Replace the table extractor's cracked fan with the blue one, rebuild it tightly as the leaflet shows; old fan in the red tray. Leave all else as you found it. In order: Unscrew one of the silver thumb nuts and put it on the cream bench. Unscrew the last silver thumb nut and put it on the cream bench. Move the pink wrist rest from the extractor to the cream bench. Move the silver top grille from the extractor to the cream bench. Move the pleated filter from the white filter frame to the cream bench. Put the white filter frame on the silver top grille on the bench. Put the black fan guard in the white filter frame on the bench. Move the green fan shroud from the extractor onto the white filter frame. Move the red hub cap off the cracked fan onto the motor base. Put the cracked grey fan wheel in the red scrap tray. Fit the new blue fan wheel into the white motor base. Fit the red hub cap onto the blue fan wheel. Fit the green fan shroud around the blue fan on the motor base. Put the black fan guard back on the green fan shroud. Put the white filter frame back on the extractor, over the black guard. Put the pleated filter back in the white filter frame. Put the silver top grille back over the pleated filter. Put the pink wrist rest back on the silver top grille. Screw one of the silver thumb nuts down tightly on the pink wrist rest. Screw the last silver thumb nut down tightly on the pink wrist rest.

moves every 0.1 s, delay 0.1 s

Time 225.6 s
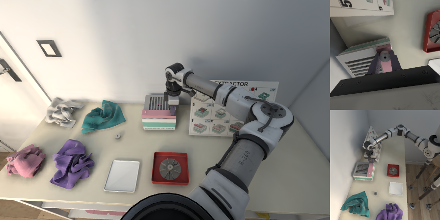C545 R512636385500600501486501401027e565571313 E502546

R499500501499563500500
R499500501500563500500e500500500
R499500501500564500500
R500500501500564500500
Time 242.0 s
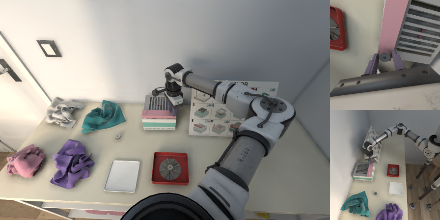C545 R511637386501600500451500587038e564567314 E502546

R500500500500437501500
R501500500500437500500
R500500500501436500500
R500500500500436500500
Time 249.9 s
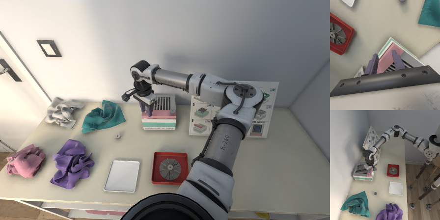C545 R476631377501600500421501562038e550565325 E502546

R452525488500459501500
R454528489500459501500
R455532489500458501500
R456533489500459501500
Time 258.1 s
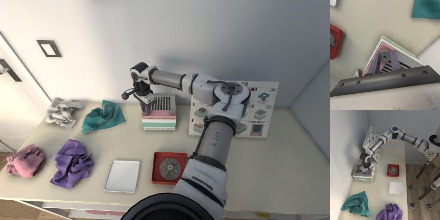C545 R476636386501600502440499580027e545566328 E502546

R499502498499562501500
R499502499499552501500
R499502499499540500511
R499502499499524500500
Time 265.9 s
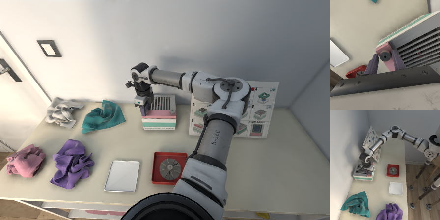C545 R476636386500600500531500595038e544563328 E502546

R499500500500465500500
R500500500501450500500
R500500500501442500500
R501500500500438500500
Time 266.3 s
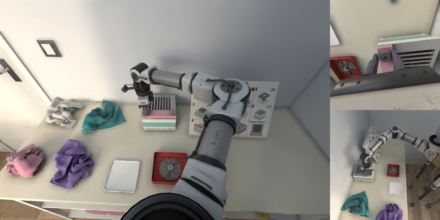C545 R476636386500600501480499598038e544564328 E502546

R500500500500437500500
R500500500500437501500
R500500500500437501500
R500500501500437500500
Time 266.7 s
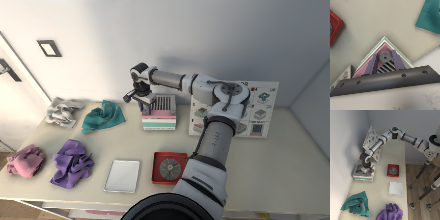C545 R476636386500600500412500547038e545566328 E502546

R500500500501437500500
R500500500501437500500
R500500500500437501500e501507500
R500500500500436501500
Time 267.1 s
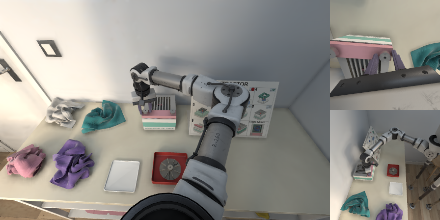C545 R476636386501600501408501461038e545568328 E502546

R500500500500436501500
R500499500501437500500
R500500500500437500500
R500500500500437500500
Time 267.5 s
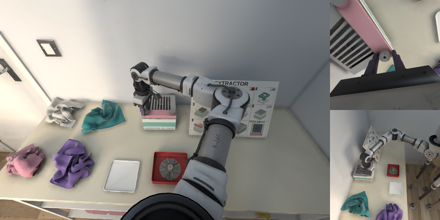C545 R476636386500600501473501404038e545570328 E502546

R500500500500437500500
R500500500500437500500
R500500500500437501500
R500500500500437501500
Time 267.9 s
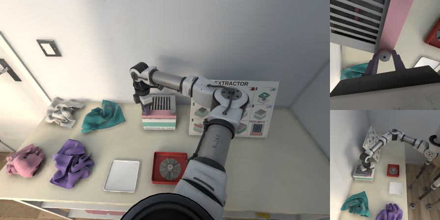C545 R476636386500600500566500425038e545571328 E502546

R500500500500437501500
R500500500500437500500
R500500500501438500500
R500500500501444500500
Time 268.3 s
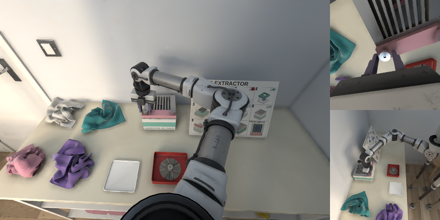C545 R476636386500600500600500493038e545571328 E502546

R500500500500455500479
R500500501500473500500
hold
hold
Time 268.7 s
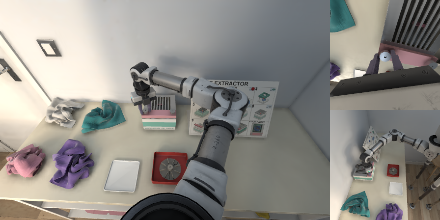C545 R476636386500600501589500545027e545572328 E502546

hold
hold
R500500499500503500490
R500500499500516500500
R500500499500532500500
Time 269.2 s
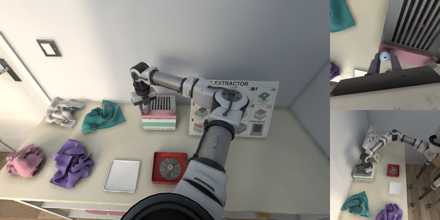C545 R476636386500600501591500542027e546572328 E502546

R500500499499548500500
R500500499499558500500e500500500
R500500499499563500500
R500500499499564500500
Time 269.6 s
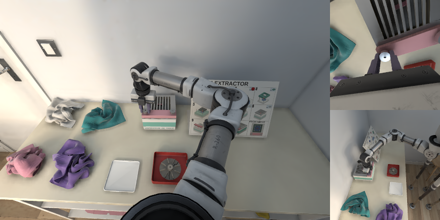C545 R476636386500600501597500475027e546571328 E502546

R500500499499564500500
R500500499499563500500e499501501
R500500499499563500500
R500500499499563500500
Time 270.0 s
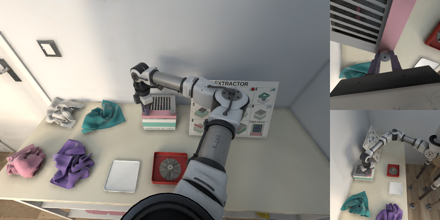C545 R476636386500600501541501409027e546571328 E502546

R500500499499563500500
R500500499499563500500
R500500499499564500500
R500500499499564500500
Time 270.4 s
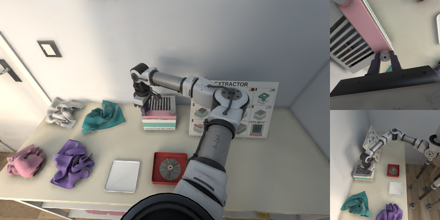C545 R476637386500600501455501411027e545570328 E502546

R500500499499563500500
R500500499499563500500
R500500499499563500500
R500500499499563500500
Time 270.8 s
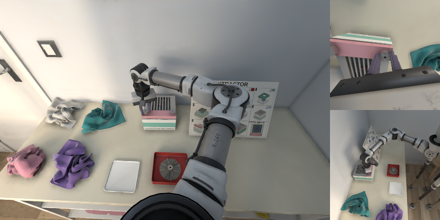C545 R476637386501600501401501490027e545568328 E502546

R500500499499563500500e501500499
R500501499499564500500
R500501499499564500500
R500501499499563500500
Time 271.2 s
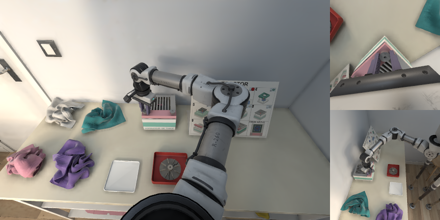C545 R476636386501600501422500563027e545567328 E502546

R500501499499563500500
R500501499499562500500
R500501499499555500500
R500501499499544500511
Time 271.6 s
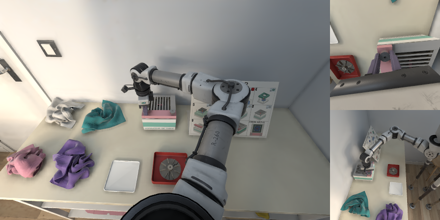C545 R476636386500600501498499600027e544565328 E502546

R500501499499527500500
R500501499499512500500
hold
R500501499499501500500
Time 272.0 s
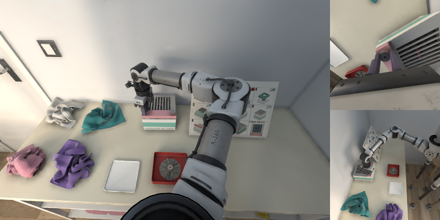C545 R476636386501600501531499595034e544563328 E502546

hold
hold
hold
hold
R500499500500483500500
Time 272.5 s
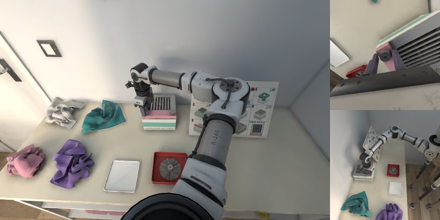C545 R476636386500600500532500595038e544564328 E502546

R500500500500465501500
R500500500501450501500
R500500500501442500500
R500500500501438500500
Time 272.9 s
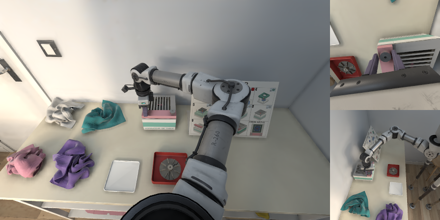C545 R476636386500600501481499598038e544565328 E502546

R500500500500437500500
R500500500500437500500e502510500
R500500500500436500500
R500500500500436500500
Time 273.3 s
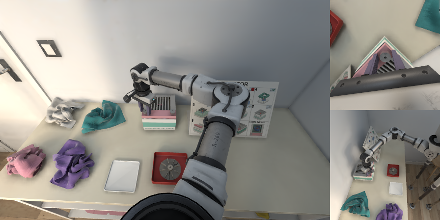C545 R476636386500600501412500547038e545567328 E502546

R500500501500437501500
R499500501500437501500
R500500500500437500500
R500500500501437500500
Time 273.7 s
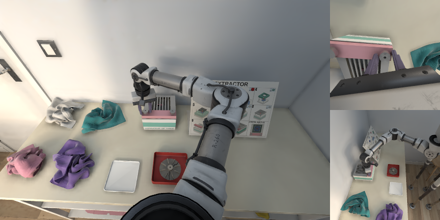C545 R476637386500600500408500461038e545570328 E502546

R500500500500437501500
R500500500500437501500
R500500500500437500500
R500500500501437500500
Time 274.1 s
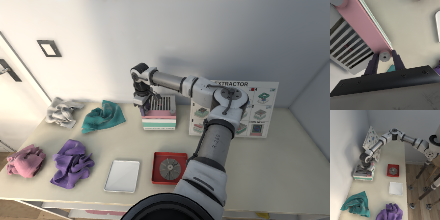C545 R476636386500600500483500401038e545571328 E502546

R500500500500437500500
R500500500500436500500
R500500500500436500500
R500500500500437501500
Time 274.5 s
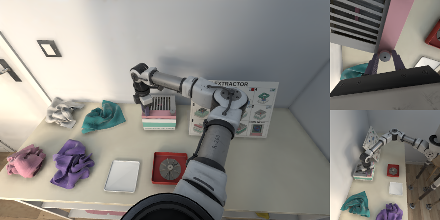C545 R476636386501600501558500418038e545571328 E502546

R500500500500437501500
R500500500500437500500
R500500500500438500500
R500500500500445500500
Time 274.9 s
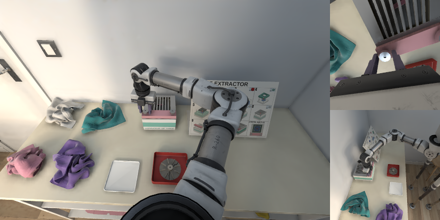C545 R476637386500600500600500504038e545572328 E502546

R500500500500455500479
R500500500500473500500
hold
hold
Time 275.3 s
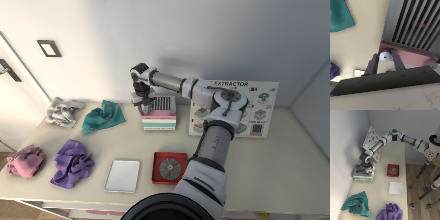C545 R476637386500600500589500545036e545572328 E502546

R500500500500500500500
hold
R500500500500503500490
R500500500500516500490e500502500
R500500500500532500500
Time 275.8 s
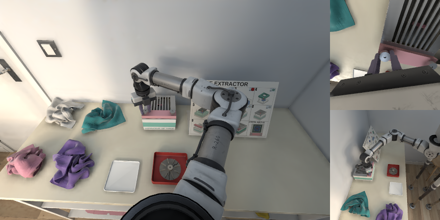C545 R476637386500600500590500544027e545572328 E502546

R500500500500548500500
R500500500500558500500
R500500500500562500500
R500500500500563499500e500500500
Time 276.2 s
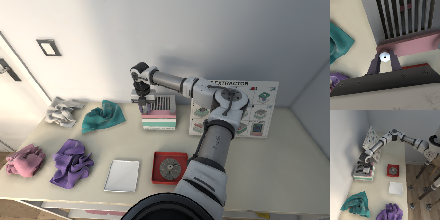C545 R476636386500600500599500485027e545571328 E502546

R500500500500563499500
R500500500499563500500
R500500499499563500500
R500500499499564499500
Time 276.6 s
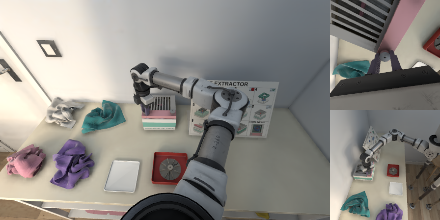C545 R476637386500600501551501414027e545572328 E502546

R500500499499564499500
R500500499499563500500
R500500499499563500500
R500500499499563500500
